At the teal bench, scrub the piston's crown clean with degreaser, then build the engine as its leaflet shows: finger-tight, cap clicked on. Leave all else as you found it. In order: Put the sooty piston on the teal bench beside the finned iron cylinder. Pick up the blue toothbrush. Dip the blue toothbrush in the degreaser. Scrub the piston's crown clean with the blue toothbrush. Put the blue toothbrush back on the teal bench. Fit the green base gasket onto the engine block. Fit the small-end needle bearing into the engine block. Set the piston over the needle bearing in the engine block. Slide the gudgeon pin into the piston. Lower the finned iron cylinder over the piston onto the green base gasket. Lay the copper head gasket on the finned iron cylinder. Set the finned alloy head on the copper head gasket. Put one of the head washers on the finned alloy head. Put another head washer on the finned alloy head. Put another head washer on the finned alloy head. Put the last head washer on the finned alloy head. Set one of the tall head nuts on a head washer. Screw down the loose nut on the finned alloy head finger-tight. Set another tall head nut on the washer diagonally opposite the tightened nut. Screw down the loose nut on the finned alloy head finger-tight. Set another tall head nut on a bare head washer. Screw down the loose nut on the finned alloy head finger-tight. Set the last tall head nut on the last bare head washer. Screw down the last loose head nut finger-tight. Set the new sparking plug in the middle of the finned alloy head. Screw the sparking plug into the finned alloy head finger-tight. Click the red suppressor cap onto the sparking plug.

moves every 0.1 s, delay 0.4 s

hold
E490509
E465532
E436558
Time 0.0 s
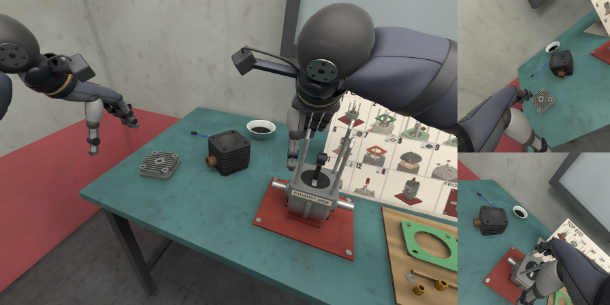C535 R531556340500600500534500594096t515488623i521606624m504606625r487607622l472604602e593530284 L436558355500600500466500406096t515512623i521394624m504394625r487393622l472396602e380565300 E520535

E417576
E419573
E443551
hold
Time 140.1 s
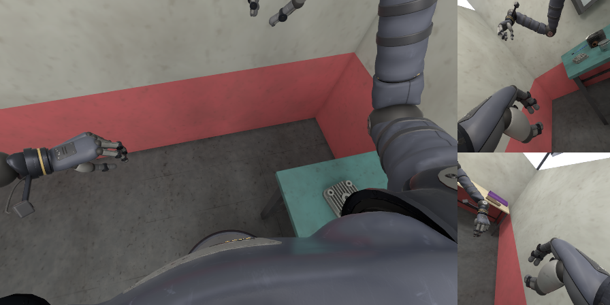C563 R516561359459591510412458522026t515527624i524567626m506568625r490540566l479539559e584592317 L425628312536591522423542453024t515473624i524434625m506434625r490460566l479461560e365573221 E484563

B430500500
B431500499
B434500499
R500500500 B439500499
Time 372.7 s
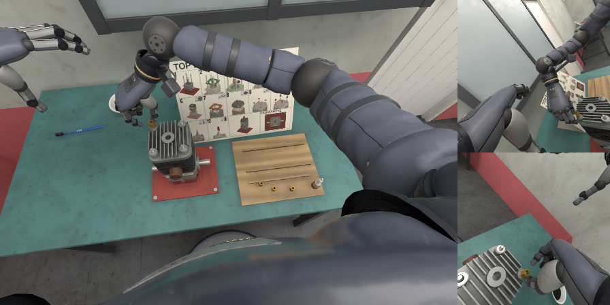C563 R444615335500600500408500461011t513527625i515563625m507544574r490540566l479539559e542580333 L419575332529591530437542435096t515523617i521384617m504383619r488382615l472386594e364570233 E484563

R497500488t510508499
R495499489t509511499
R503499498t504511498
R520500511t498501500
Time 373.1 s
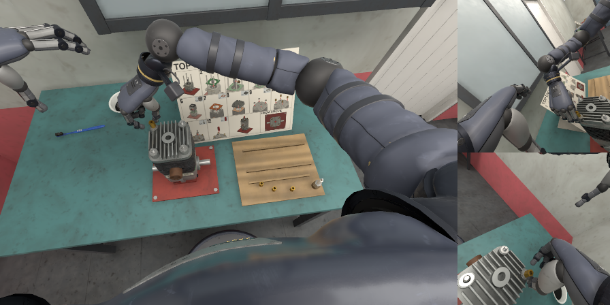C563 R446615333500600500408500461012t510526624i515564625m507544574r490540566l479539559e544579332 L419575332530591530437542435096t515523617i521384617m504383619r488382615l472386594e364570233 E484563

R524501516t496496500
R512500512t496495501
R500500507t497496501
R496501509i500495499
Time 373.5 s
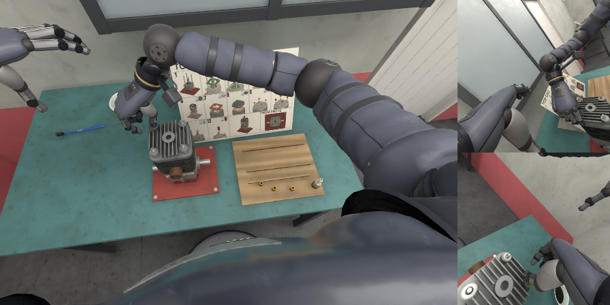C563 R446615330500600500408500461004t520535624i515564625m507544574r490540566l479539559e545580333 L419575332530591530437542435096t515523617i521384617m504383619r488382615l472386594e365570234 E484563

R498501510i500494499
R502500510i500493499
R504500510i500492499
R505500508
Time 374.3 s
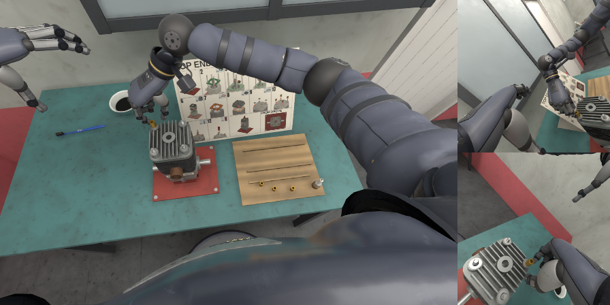C563 R451615338499600500408499461011t515529625i514568626m507544574r490540566l479539559e548579333 L419575332530591530437542435096t515523617i521384617m504383619r488382615l472386594e364570233 E484563

R501500492i499504501
R504500492t502504499i499505501
R502500490t505505499
R499500489t506506499
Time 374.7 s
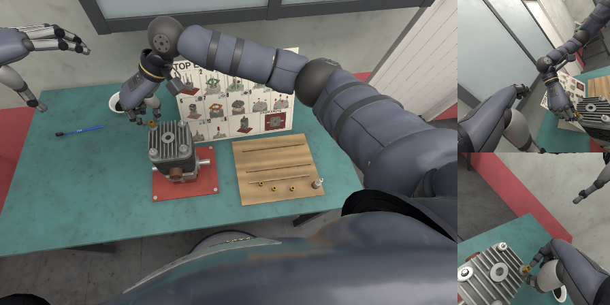C563 R445616336500600500408500461007t515529625i516559624m507544574r490540566l479539559e543580333 L419575332529591530437542435096t515523617i521384617m504383619r488382615l472386594e364570233 E484563

R497499490t506508498
R496499491t504510498
R504500499t502509498
R520500511t500505499e519497503
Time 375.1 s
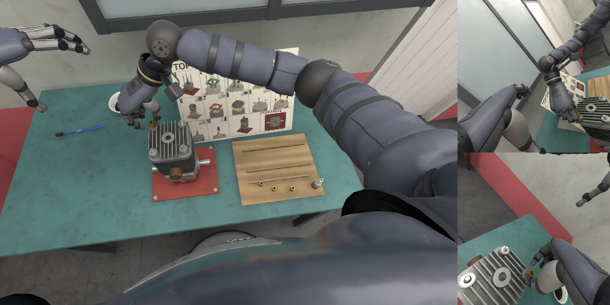C563 R446616333500600500408500461013t511525625i515563625m507544574r490540566l479539559e543580332 L419575332529591530437542435096t515523617i521384617m504383619r488382615l472386594e364570233 E484563

R523500516t498498501
R511500512t497496501
R500500507
R496500509i501495499
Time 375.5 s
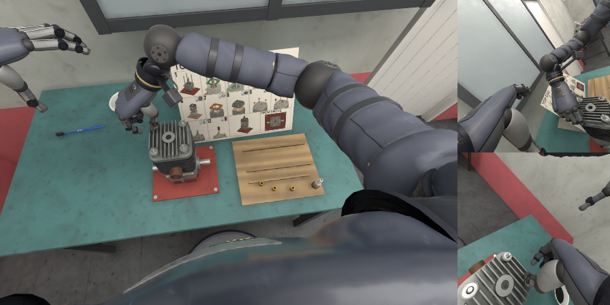C563 R446616330500600500408500461006t518533623i515564625m507544574r490540566l479539559e545581333 L419575332530591530437542435096t515523617i521384617m504383619r488382615l472386594e364570234 E484563

R498501510i501494499
R502501510i501493499
R504500509i500492498
R504500508i500491498
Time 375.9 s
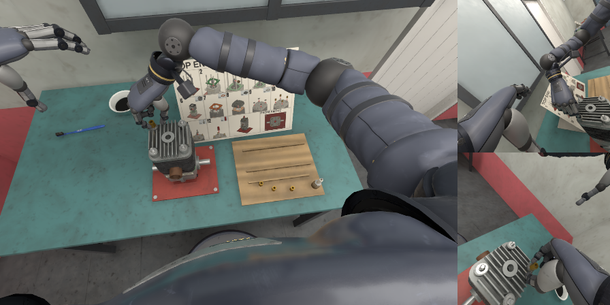C563 R451615335499600500408499461010t515531624i515569626m507544574r490540566l479539559e549580334 L419575332529591530437542435096t515523617i521384617m504383619r488382615l472386594e364570234 E484563

R496500501i501490498
R481500489
R478500484
R489500487i500501500
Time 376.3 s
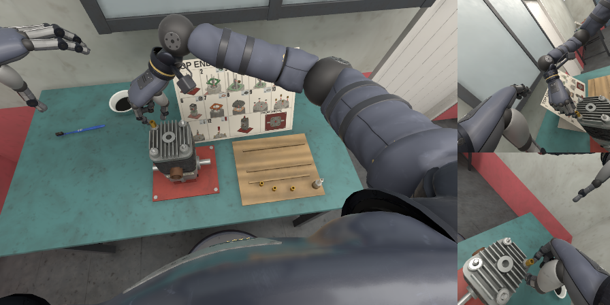C563 R451615338499600500408499461011t515530624i515568626m507544574r490540566l479539559e548579333 L419575332530591530437542435096t515523617i521384617m504383619r488382615l472386594e364570233 E484563

R500500492i499504501
R504500492i499505501
R503500490t505505500
R499500489
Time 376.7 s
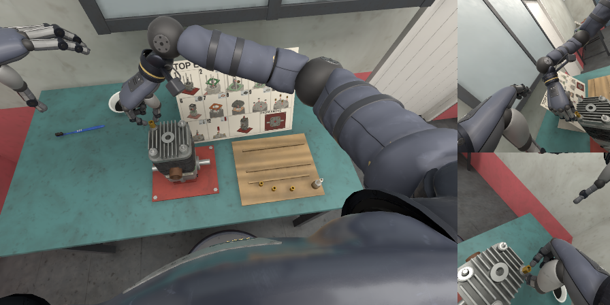C563 R445616336500600500408500461007t514529624i516559624m507544574r490540566l479539559e543579333 L419575332529591530437542435096t515523617i521384617m504383619r488382615l472386594e364570233 E484563

R496500489t506507499
R495500491t505509498
R504500499t502510498
R520500511t500506499
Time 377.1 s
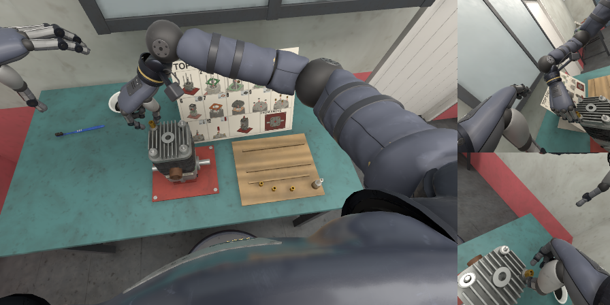C563 R446616333500600500408500461013t511525625i515563625m507544574r490540566l479539559e544580332 L419575332529591530437542435096t515523617i521384617m504383619r488382615l472386594e364570233 E484563

R524500516t498499500
R512500512t497496501
R500500507
R496501509i501494499
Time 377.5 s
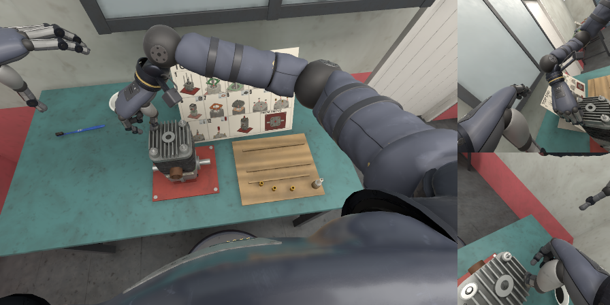C563 R446616330500600500408500461006t518532624i515564625m507544574r490540566l479539559e545580333 L419575332530591530437542435096t515523617i521384617m504383619r488382615l472386594e364570234 E484563

R498501510i501493499
R502500510
R504500509i500492499
R505500508i500491498
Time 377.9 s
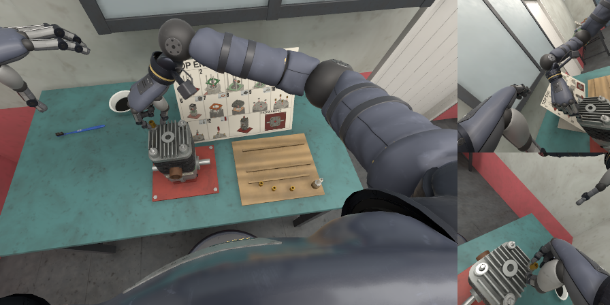C563 R451616335499600500408499461010t515531624i515569626m507544574r490540566l479539559e549580333 L419575332529591530437542435096t515523617i521384617m504383619r488382615l472386594e364570234 E484563

R496500500i501491498
R480500489i501493498e483496500
R477500484
R489500487i500501500
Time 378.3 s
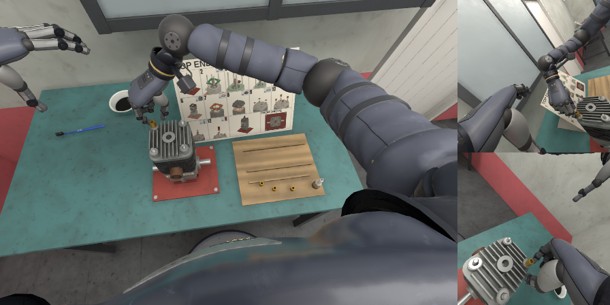C563 R451616338499600500408499461011t515530625i515568626m507544574r490540566l479539559e548580333 L419575332530591530437542435096t515523617i521384617m504383619r488382615l472386594e364570233 E484563

R501500492i499504501
R504500492i499505501
R502500490t505505499
R499500489
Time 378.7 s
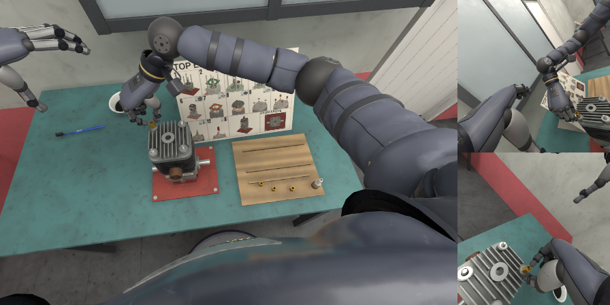C563 R445616336500600500408500461007t515529625i516559624m507544574r490540566l479539559e543579333 L419575332529591530437542435096t515523617i521384617m504383619r488382615l472386594e364570233 E484563

R497500489t506507499
R496500490t506510498
R504500498t503510498
R520500510t500507498
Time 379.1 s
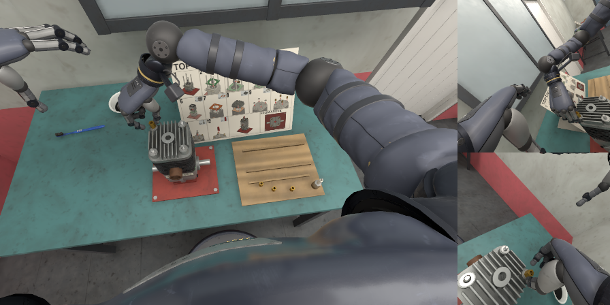C563 R446616333500600500408500461013t511525625i515563625m507544574r490540566l479539559e544579333 L419576332529591530437542435096t515523617i521384617m504383619r488382615l472386594e364570233 E484563

R523500516t498499500
R511500512t497496501
R500500506
Ri500495499
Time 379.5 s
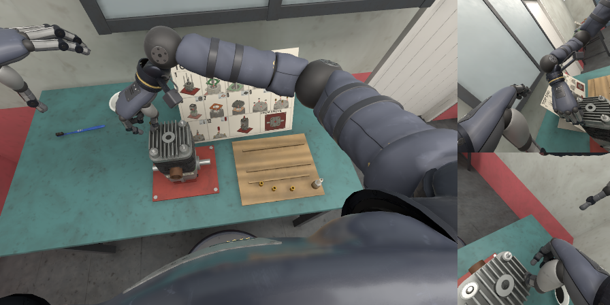C563 R446616330500600500408500461006t518532624i515564625m507544574r490540566l479539559e545580333 L419576332530591530437542435096t515523617i521384617m504383619r488382615l472386594e364570234 E484563

Ri500494499
Ri501494499
Ri501494499
R501500503i501493499
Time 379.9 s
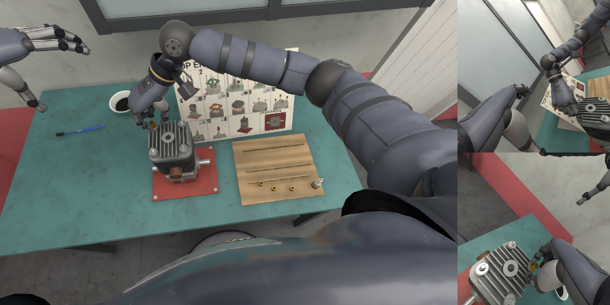C563 R451616335499600500408499461010t516531624i515568626m507544574r490540566l479539559e549580333 L419575332529591530437542435096t515523617i521384617m504383619r488382615l472386594e364570234 E484563

R499500507i501492498
R500500509i500491498
R502501511i500490498
R504501511
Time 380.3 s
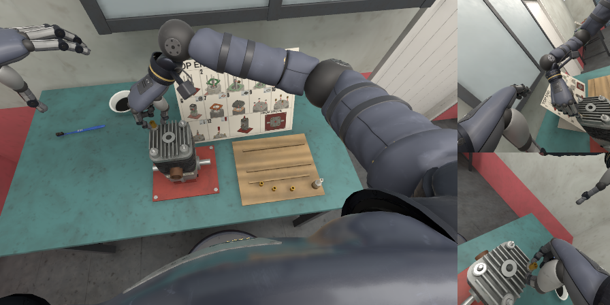C563 R451616335499600500408499461011t515530624i515568626m507544574r490540566l479539559e549580333 L419575332530591530437542435096t515523617i521384617m504383619r488382615l472386594e364570234 E484563

R505500508i501489498
R497500500
R481500488
R477500483i500498499
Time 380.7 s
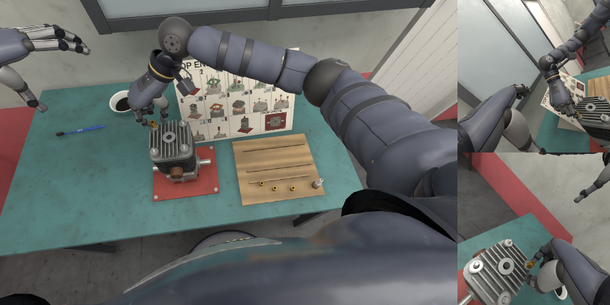C563 R451616338499600500408499461011t515530624i515567626m507544574r490540566l479539559e549580333 L419576332530591530437542435096t515523617i521384617m504383619r488382615l472386594e365570234 E484563

R488499487i500501499
R500499492i499505501
R504500492i499506502
R502500490t504505499i499505501
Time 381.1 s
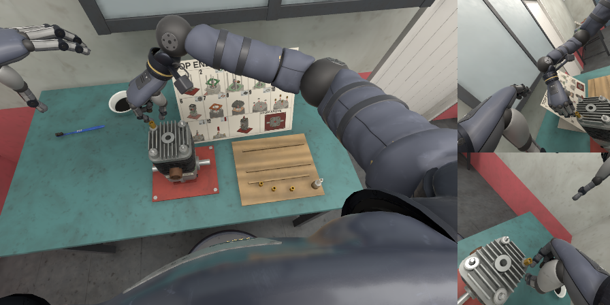C563 R448616338499600500408499461005t515530624i516557624m507544574r490540566l479539559e545580333 L419575332529591530437542435096t515523617i521384617m504383619r488382615l472386594e364570233 E484563

R499500489t505506499
R496500489t505507499i500502500
R495500491t504509499
R499499495t502509499
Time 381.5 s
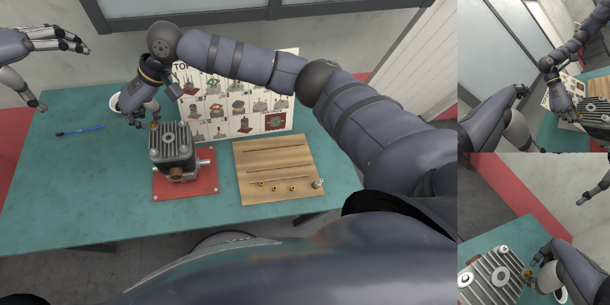C563 R446616334500600500408500461011t512526625i515561625m507544574r490540566l479539559e544580332 L419576332530591530437542435096t515523617i521384617m504383619r488382615l472386594e364570233 E484563

R507500501t500506499
R511500508t498499500
R508500513t498497500
R503500512t498496500
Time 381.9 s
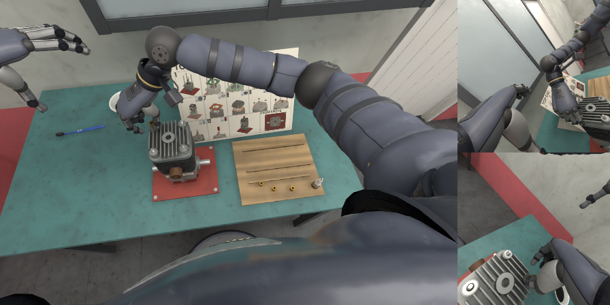C563 R445617330500600500408500461010t517529625i515564625m507544574r490540566l479539559e544581333 L419575332530591530437542435096t515523617i521384617m504383619r488382615l472386594e364570234 E484563

R500500506t499498500
hold
hold
hold
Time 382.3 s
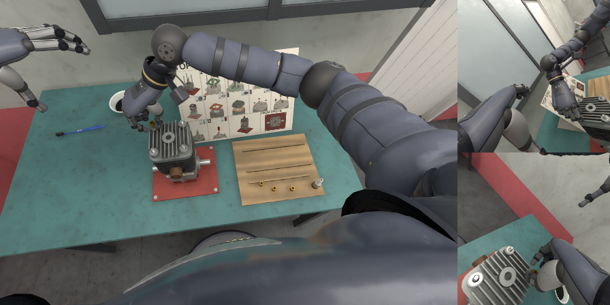C563 R448616333500600500408500461007t516532624i515564625m507544574r490540566l479539559e546581333 L419575332530591530437542435096t515523617i521384617m504383619r488382615l472386594e364570233 E484563

hold
R500500500500494500500
R499499500500489500500
R499499501500486500500
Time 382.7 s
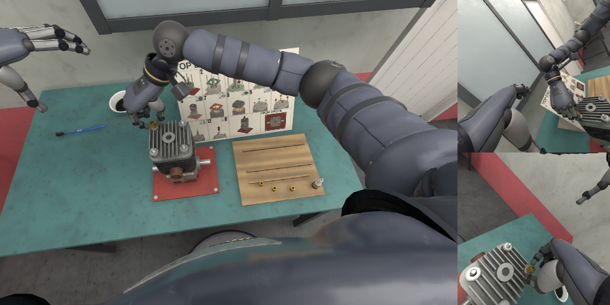C563 R448617335500600500408500461009t515530624i515564625m507544574r490540566l479539559e546581333 L419576332530591530437542435096t515523617i521384617m504383619r488382615l472386594e364570233 E484563

R500499501500486500500e490493502
R500499500500491500500
hold
hold
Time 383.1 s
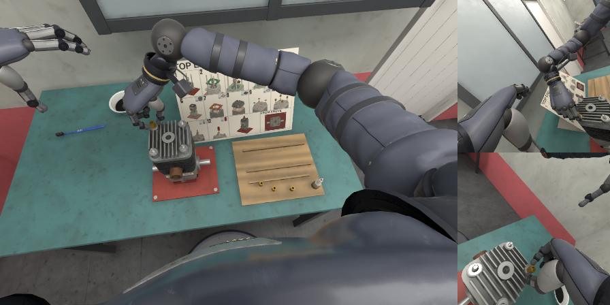C563 R448616334500600500411500454009t515530624i515564625m507544574r490540566l479539559e545580333 L419575332530591530437542435096t515523617i521384617m504383619r488382615l472386594e364570233 E484563

hold
Rt499504500i500496500
hold
Rt500504500i500496500
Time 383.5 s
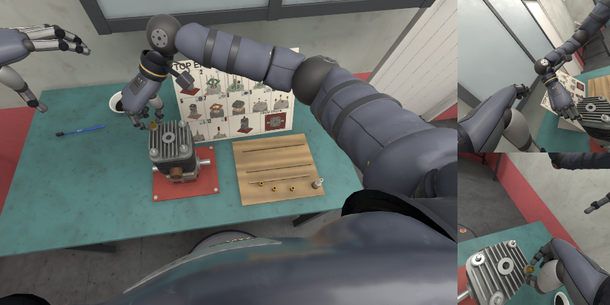C563 R448616335500600500418500442009t515530624i515564625m507544574r490540566l479539559e542578333 L419576332530591530437542435096t515523617i521384617m504383619r488382615l472386594e364570233 E484563

Rt500504500i500496500
R500500500t500499500i500496500
Rt500501500i500499500
Rt501512496i502489496m500500499r500500499l500500499
Rt503524491i504479490m500500497r500500497l500500497
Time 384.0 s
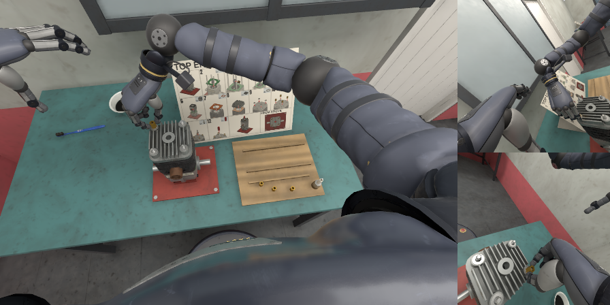C563 R448616335500600500418500442004t515533624i516560625m507544574r490540566l479539559e542578333 L419576332530591530437542435096t515523617i521384617m504383619r488382615l472386594e364570233 E484563

Rt504530486i506472485l501500497
Rt504529487m500500497r500500497
Rt504529487m500500497r500500497l501501498
Rm500500497l501501498
R500500500500508500500i505473487m500500497r500500497l500500498
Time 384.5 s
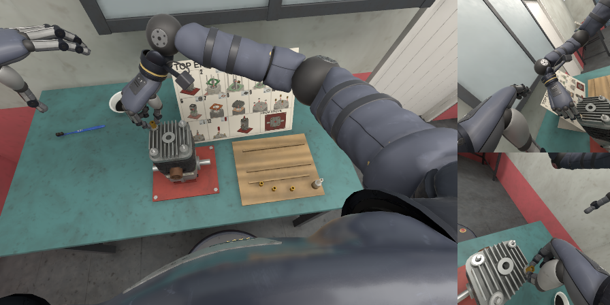C563 R448616335500600500418500442001t515535624i516557625m507544573r490540564l478539558e542578333 L419576332530591530437542435096t515523617i521384617m504383619r488382615l472386594e364570233 E484563

R500500500500523499500m500500497l500500498
R501500500500534500500m500500497r500501497l500500498
R501500500500537500500
R500500500500538500500i505473486m500500497l500501498
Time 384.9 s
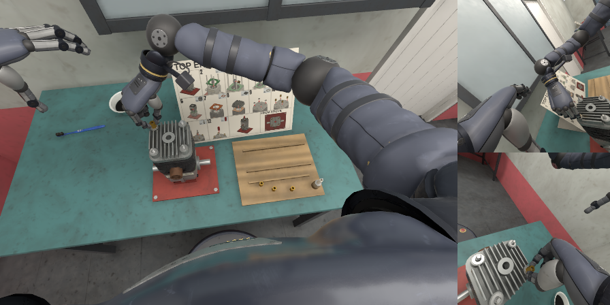C563 R448616335500600500418500443000t515535624i516557625m507544568r490540560l479540554e542578333 L419576332530591530437542435096t515523617i521384617m504383619r488382615l472386594e364570233 E484563

R500500500500538500500
R500500500500538500500t507529487i505473486m500501498r500501499
R500500500500538500500
R500500500500538500500
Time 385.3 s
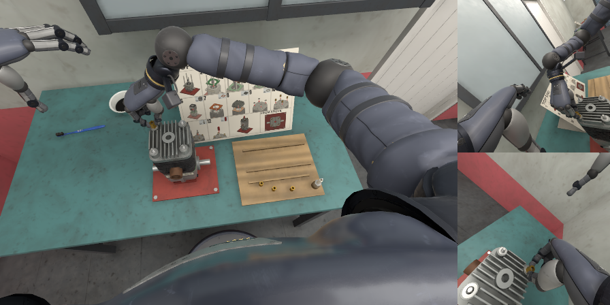C563 R448616335500600500401500488000t513536624i517557625m507544565r490541557l479540552e549580333 L419576332530591530437542435096t515523617i521384617m504383619r488382615l472386594e364570233 E484563

R500500500500538500500r499502499l500501500
R500499500500530500500
R500499500501515500500
Rt511529487
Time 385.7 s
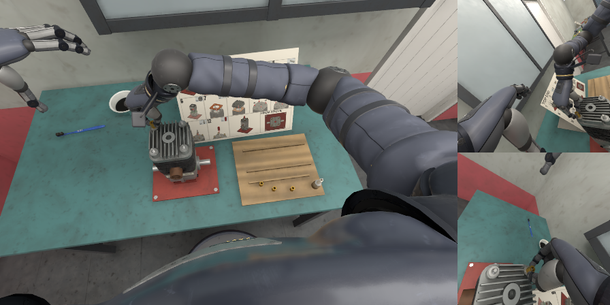C563 R448616335500600500410500543000t512536624i516557625m507545563r490541557l478541551e550583332 L419576332530591530437542435096t515523617i521384617m504383619r488382615l472386594e364570233 E484563

R501499501
hold
Rt506515495i502486495
Rt499500500i499500500
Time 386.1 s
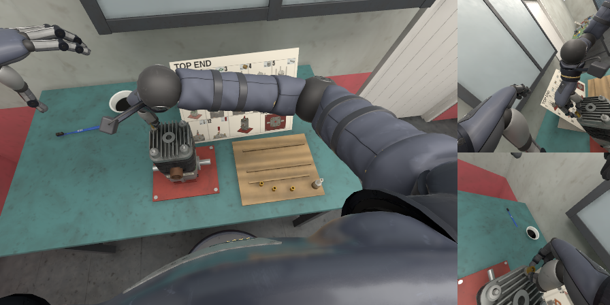C563 R448616335500600500429499570000t510536623i516556625m507545563r490543556l478542551e544587329 L419576332530591530437542435096t515523617i521384617m504383619r488382615l472386594e364570233 E484563

Rt500499500i500501500
Rt500498500i500502500
Rt500497499i500503499
Rt501494500i499507500m500500502r500499502l500499501
Rt503495500i499508500m500497504r501497503l501498505
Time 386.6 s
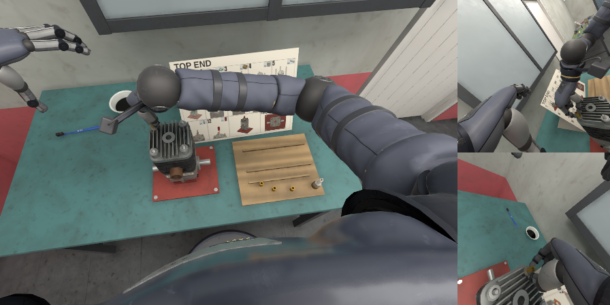C563 R448616335500600501429499570001t510535624i516557625m507545563r490543556l478542551e544587329 L419576332530591530437542435096t515523617i521384617m504383619r488382615l472386594e364570234 E484563

Rt504497501i499504501m499500505r500499505l500499503
Rm499500504r500499503l501498505
Rt502500501m500502505r500500502l501499504
Rm500500506r500500502l501499504
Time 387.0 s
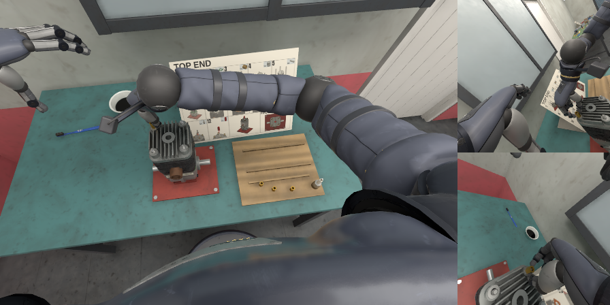C563 R448616335500600501429499570008t510531623i516562625m507545563r490543556l478542551e544587329 L419576332530591530437542435096t515523617i521384617m504383619r488382615l472386594e364570233 E484563

Rt501500500r500500502l500500502
Rm500499503r500500502
Rr500500502l500500501
R500499500r500500502
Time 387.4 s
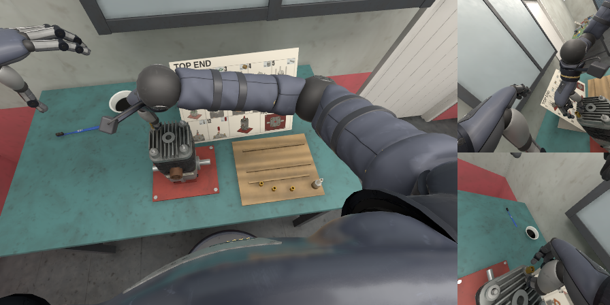C563 R448616335500600501429500570013t514527624i515566626m506544569r490541561l479539557e544587329 L419576332530591530437542435096t515523617i521384617m504383619r488382615l472386594e364570233 E484563

R500494500r500500502
R502487500
R511481503500497500500
R524479508499494500500
R539482515499491500500e543486508
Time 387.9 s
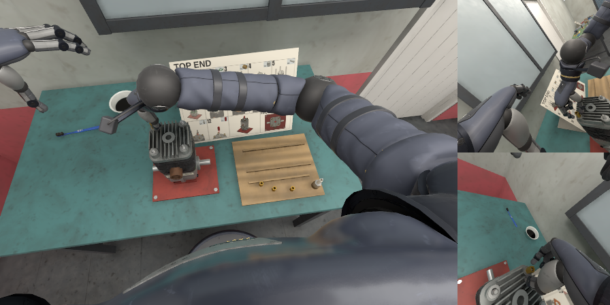C563 R448616335500600500429500570012t515527624i515566626m507543574r490541564l478539559e544587329 L419576332530591530437542435096t515523617i521384617m504383619r488382615l472386594e364570233 E484563

R551487519500488500500
R557491519500487500500
R557494517500487500500
R553503511500487499500
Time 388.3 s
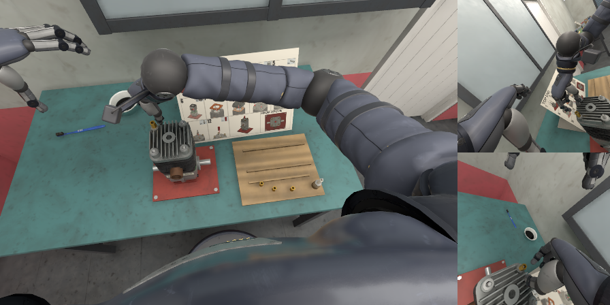C563 R453609337500600500426500567012t515527624i515566626m507543574r490541565l478539560e549584331 L419576332530591530437542435096t515523617i521384617m504383619r488382615l472386594e365570234 E484563

R551514504499486499500
R549525497499486500500
R548533492500487500500
R547537489500487500500
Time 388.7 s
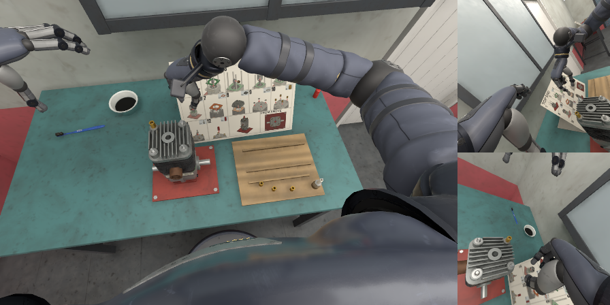C563 R475604344500600501415499553012t515527624i515566626m507543574r490541565l478539560e574578330 L419575332530591530437542435096t515523617i521384617m504383619r488382615l472386594e364570233 E484563

R547538488499487500500
R546538489499487500500
R546538489500486499500
R545537486500486499500
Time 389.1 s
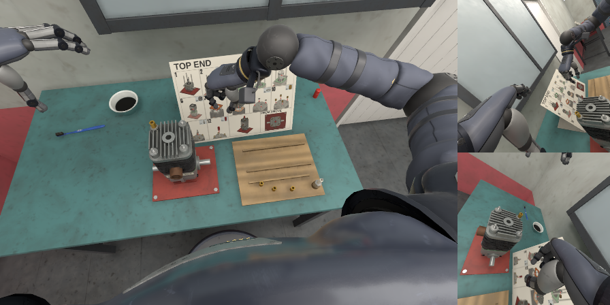C563 R497614344500600500406500535012t515527624i515566626m507543574r490541565l478539560e597577319 L419575332530591530437542435096t515523617i521384617m504383619r488382615l472386594e364570233 E484563

R544537483500486500500
R541536477500487500500
R538536472500487500500
R536536467500486500500
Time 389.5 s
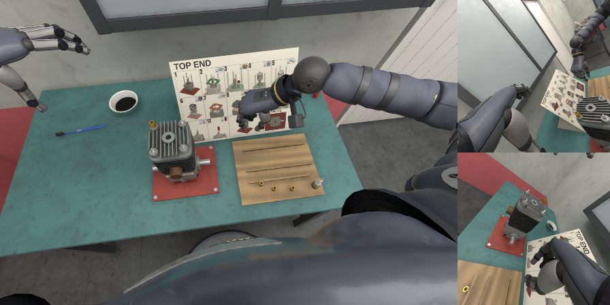C563 R517630339500600500401500516012t515527624i515566626m507543574r490541565l478539560e613573306 L419575332530591530437542435096t515523617i521384617m504383619r488382615l472386594e364570233 E484563

R534535465500486500500
R534535464500486499500
R532534465500487500500
R525531473500490500500
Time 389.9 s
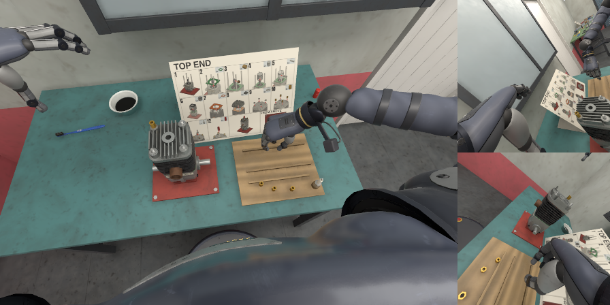C563 R534646329500600500400500496012t515527624i515566626m507543574r490541565l478539560e621568296 L419575332530591530437542435096t515523617i521384617m504383619r488382615l472386594e364570233 E484563

R517525483500493500500
R508515492
R502505497
hold
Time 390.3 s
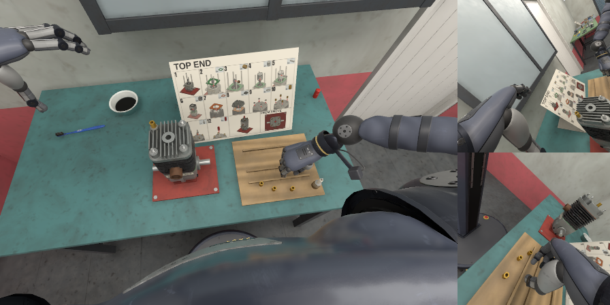C563 R549661314500600500403500477012t515527624i515566626m507543574r490541565l478539560e625566289 L419575332530591530437542435096t515523617i521384617m504383619r488382615l472386594e364570233 E484563

hold
hold
R499504501
R499508502
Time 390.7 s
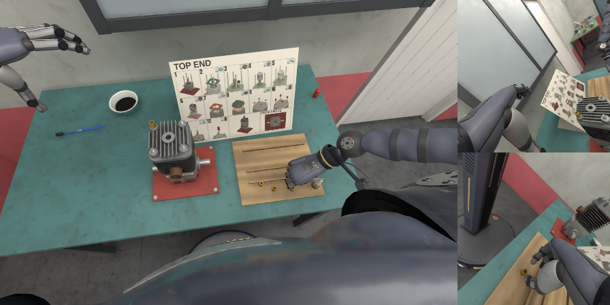C563 R553668309500600500404500471012t515527624i515566626m507543574r490541565l478539560e625567288 L419575332530591530437542435096t515523617i521384617m504383619r488382615l472386594e364570233 E484563

R499513501500501500500
R500515500e495509504
R500514500
R501511501
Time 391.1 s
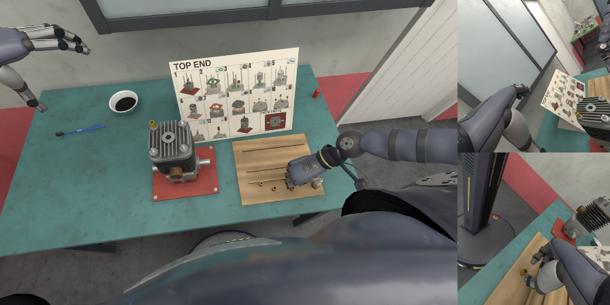C563 R553669310500600500404500471012t515527624i515566626m507543574r490541565l478539560e625568288 L419575332530591530437542435096t515523617i521384617m504383619r488382615l472386594e364570234 E484563

R500508500
R500505500
hold
R500501499
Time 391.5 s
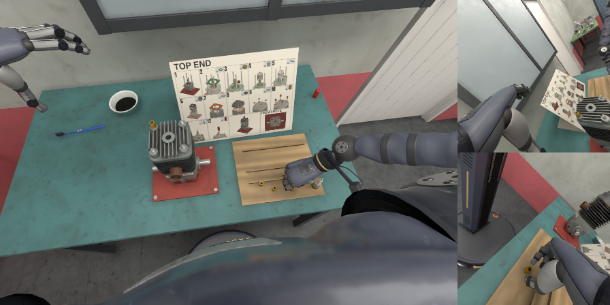C563 R553675310500600500404500472012t515527624i515566626m507543574r490541565l478539560e623571290 L419575332530591530437542435096t515523617i521384617m504383619r488382615l472386594e364570233 E484563

hold
R500500500
hold
hold
